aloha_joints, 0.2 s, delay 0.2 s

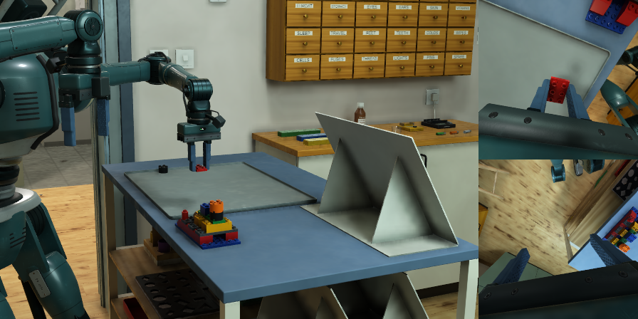R joints 118 51 -94 117 -66 98 -113, 368 -194 287, 0 0 -100, 0 100 0, 110. L joints 99 70 -105 116 -90 83 4, 394 314 117, 0 0 -100, -66 -75 0, 31. Torso joints 433. Base. Camera 1049 -1260 503, -32 92 -21, 95 32 0
[1.731, 1.223, -1.834, 2.033, -1.574, 1.446, 0.077, 0.28, 2.059, 0.897, -1.639, 2.045, -1.156, 1.710, -1.975, 1.00, 0.433, 0.000, 0.000, 0.000]

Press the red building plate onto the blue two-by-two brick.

[1.674, 0.830, -1.772, 1.827, -1.530, 1.428, 0.213, 0.20, 2.059, 0.899, -1.639, 2.044, -1.156, 1.710, -1.977, 1.00, 0.433, 0.000, 0.000, 0.000]
